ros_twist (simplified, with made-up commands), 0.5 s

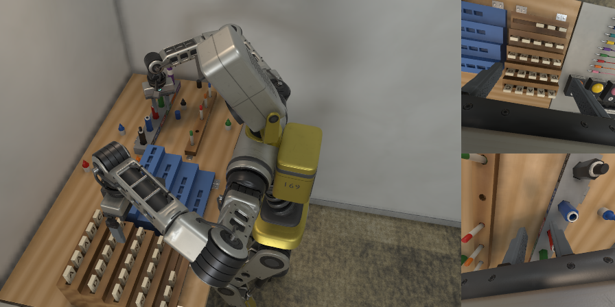R 490 -274 141, 0 0 -100, 83 56 0, 37. L 290 342 361, 0 0 -100, 0 100 0, 110. Base. Camera -73 776 1159, 17 -65 -74, -97 -26 0

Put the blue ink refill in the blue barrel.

right_twist: {linear: {x: -0.112, y: -0.237, z: -0.017}, angular: {x: 0.00, y: 0.00, z: 0.00}}
right_gripper: {position: 0.037}
left_twist: {linear: {x: 0.000, y: 0.000, z: 0.000}, angular: {x: 0.00, y: 0.00, z: 0.00}}
left_gripper: {position: 0.110}
cmd_vel: {linear: {x: 0.000, y: 0.000}, angular: {z: 0.000}}
